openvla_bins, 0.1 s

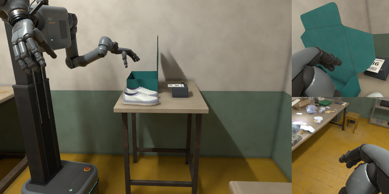R -302 -114 702, 49 79 36, 2 41 -91, 96, tips 17 -13 122, 29 106 123, 6 107 125, -18 107 121. L -95 -236 1579, 48 85 19, -62 49 -62, 96, tips 17 13 122, 29 -106 123, 6 -107 125, -18 -107 121. Base. Camera 1318, -1 -95 -31

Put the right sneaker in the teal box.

128 128 128 128 128 128 255 128 128 128 128 128 128 128 128 128 128 128 128 125 130 128 125 123 128 255 128 128 128 128 128 128 128 128 128 128 128 128 128 128 128
